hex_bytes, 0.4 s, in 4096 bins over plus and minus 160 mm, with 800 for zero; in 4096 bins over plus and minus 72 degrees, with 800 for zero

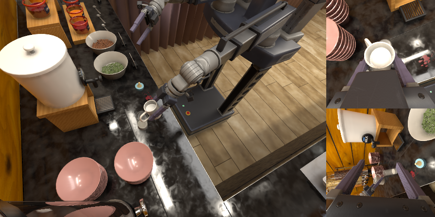R -91 452 656, -50 38 -78, 23 93 30, 80. L -8 560 317, -54 83 -16, -15 10 98, 53. Camera 715, 6 86 51, 100 -8 0

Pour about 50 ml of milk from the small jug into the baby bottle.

7FF8008018008008000008017F37FB80080080074C
